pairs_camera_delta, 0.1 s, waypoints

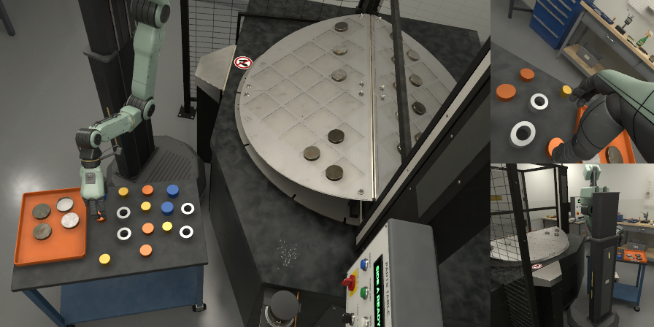R -539 148 1590, -6 60 80, 6 80 -60, 91, tips 20 1 149, 30 111 150, 8 111 150, -13 48 80. Base. Camera 2292, 9 -58 -81

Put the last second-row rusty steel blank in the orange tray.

position x=+114 y=-33 z=+10 rotation rx=-0.4 ry=-3.8 rz=-8.7 thumb thumb_x=+0 thumb_y=+1 thumb_z=+0 index index_x=+0 index_y=+0 index_z=+0 middle middle_x=+0 middle_y=+0 middle_z=+0 ring ring_x=+0 ring_y=+0 ring_z=+0 | base forward=+1 left=+0 turn_left=+0.0
